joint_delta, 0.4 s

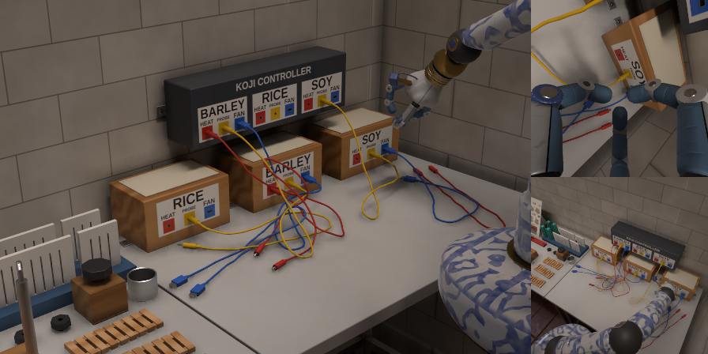R joints 70 46 52 98 -24 20 35, 622 -248 973, 63 8 -77, 49 -81 32, 20, tips 0 -18 132, 15 9 133, -15 9 132. Torso joints 534. Base. Camera -500 1107 1548, 70 -60 -38, -65 -76 -1

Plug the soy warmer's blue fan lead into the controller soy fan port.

R537639510399434598381499t500500500i500500500m500500500 T501 B500500500
